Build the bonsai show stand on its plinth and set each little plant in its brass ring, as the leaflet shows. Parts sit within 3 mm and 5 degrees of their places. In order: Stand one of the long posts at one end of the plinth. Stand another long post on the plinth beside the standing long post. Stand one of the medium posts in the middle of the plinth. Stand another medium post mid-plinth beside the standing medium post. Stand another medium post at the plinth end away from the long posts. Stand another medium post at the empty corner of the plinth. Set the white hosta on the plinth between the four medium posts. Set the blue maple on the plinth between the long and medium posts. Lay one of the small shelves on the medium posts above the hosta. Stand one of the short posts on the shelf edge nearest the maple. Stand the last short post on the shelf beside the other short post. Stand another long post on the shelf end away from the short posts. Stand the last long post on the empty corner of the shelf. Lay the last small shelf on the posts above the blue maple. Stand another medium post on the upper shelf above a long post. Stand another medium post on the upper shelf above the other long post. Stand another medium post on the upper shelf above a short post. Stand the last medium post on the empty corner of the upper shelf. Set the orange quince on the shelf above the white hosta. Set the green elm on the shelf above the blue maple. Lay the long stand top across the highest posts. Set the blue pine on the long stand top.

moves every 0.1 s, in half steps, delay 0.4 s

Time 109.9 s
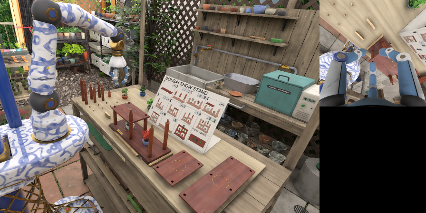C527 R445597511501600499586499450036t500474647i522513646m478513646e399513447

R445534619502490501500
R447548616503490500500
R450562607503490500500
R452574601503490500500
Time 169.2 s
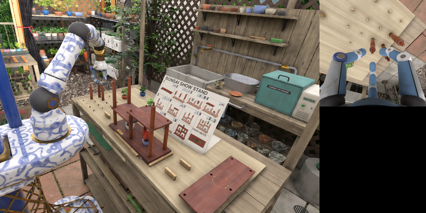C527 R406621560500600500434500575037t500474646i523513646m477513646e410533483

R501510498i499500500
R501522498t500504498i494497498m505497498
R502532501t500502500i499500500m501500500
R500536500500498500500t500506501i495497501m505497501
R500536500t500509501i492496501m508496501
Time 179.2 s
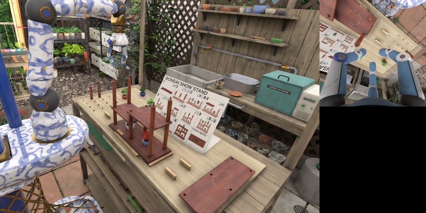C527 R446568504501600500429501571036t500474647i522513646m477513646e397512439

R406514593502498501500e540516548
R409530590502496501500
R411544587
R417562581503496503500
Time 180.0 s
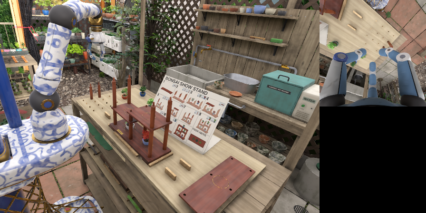C527 R407577540500600499426501568036t500474647i522513646m477513646e407518459

R453614549503498500500
R456606544503498500500
R462594538
R475570526502498501500
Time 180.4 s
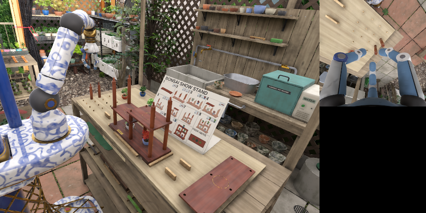C527 R394597553500600499426500567036t500474647i522513646m477513646e409526474

R488548514
R498528506
R502516501
R503508500
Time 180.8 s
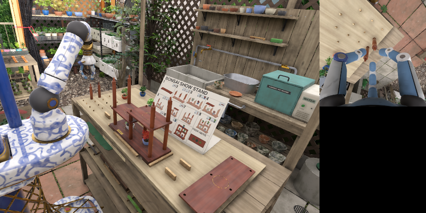C527 R385616560500600499425500566036t500474647i522513646m477513646e408534485

R501502498
hold
hold
R501510498t500502500i499500500m501500500
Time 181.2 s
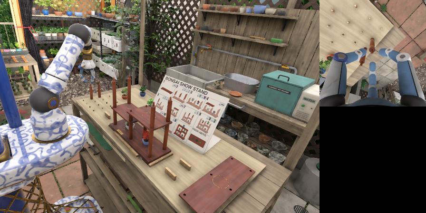C527 R385621561500600500425500566036t500474647i522513646m477513646e408535487

R503522500t500505498i494497498m506497498
R503532500t500502500i499499500m502499500
R503536500t500503499i498498499m503499499
R501538498t500507498i492495497m508496497
R501534498t500503501i497499501m503498501
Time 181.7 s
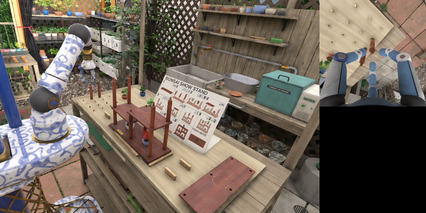C527 R385622561500600500425500566035t500475647i522513646m478513646e408536487

R500522500t500502501i494497501m506496501
R500510500t500501501i500500502m500500502
R500504500t500504501i497498501m503498501
Rt500504500
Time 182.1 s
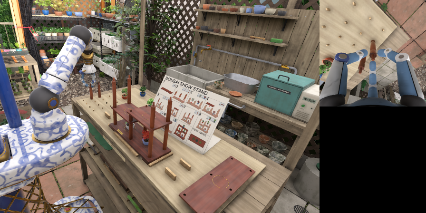C527 R386630561500600500425500566022t500481645i516509644m484510644e409538489

Rt500502499i497498499m503498499
Rt500507496i489494494m511493494
R498498499t500512493i484491489m516490489
R498488499i485491491m515492491
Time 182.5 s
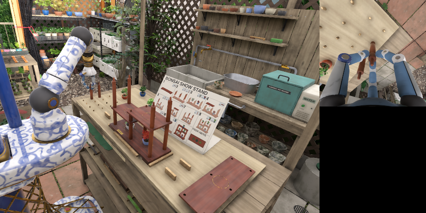C527 R386632561500600500425500566017t500483647i514508647m486508647e409538490

R500476497t500512494i484491490m517491490
R502462491t500514493i482490489m519490488
R506446481500504500500i482489488
R509424465500508500500
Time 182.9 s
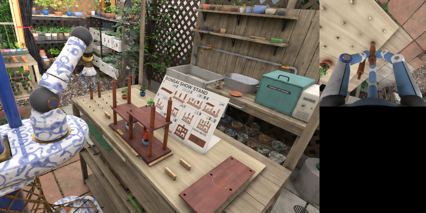C527 R386632561500600500425500566013t500484646i512507646m487507646e409538489

R512404450498512499500
R513390440498514499500
R512384437500514500500e487446417
R515382437500514500500
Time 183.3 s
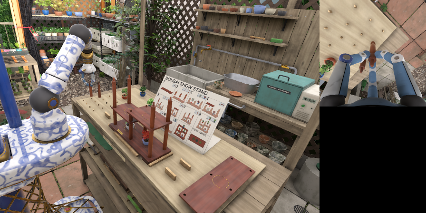C527 R386625559499600500425499567013t500485645i512507645m488507646e409535486

R519386432497514500500
R523390427497516500500
R532398420497516500500
R543410410499518502500
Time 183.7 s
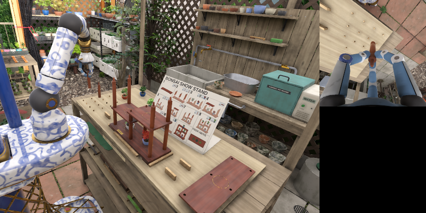C527 R389600546500600501433499574013t500485645i512507645m488507646e405520465

R554426404499518502500
R565446397497518500500
R573462394497518500500
R579478394497518500500
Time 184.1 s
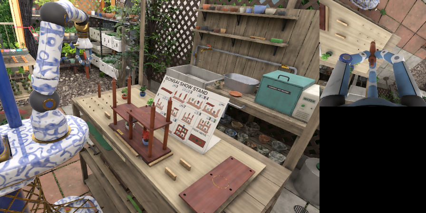C527 R394578531500600501441499581013t500485645i512507645m488507646e395513446

R582490393497518500500
R584498393497518497500
R584500393497518497500
R584500393497518500500
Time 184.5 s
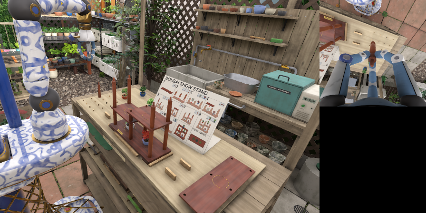C527 R408568510500600501452499588013t500485645i512507645m488507646e379511432

R586500395497518500500
R589500394497518500500
R589500397498518499500
R593504401497520497500
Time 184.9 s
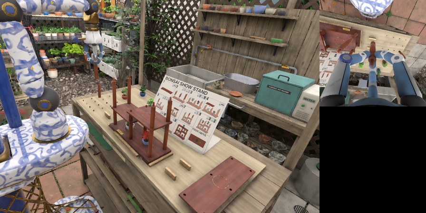C527 R425568488500600501464499593013t500485645i512507645m488507646e371513427

R600508409497520497500
R608512421496518499500
R613514434497516500500
R607516455498514499500
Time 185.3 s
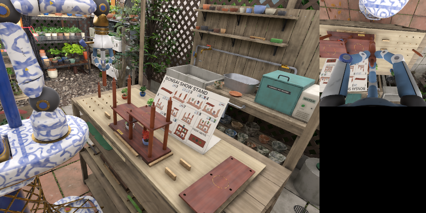C527 R443568467499600501476498597013t500485645i512507645m488507646e374512427

R590518475500512497500
R559522490497508497500m520490487
R531524498
R514518502
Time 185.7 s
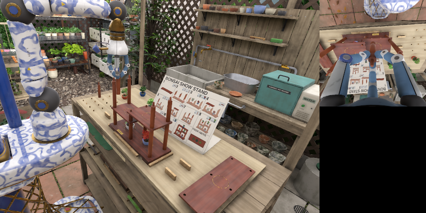C527 R465570452499600501488499599013t500485645i512507645m488507646e389511431

R504510501501500498500
R502506501
hold
hold
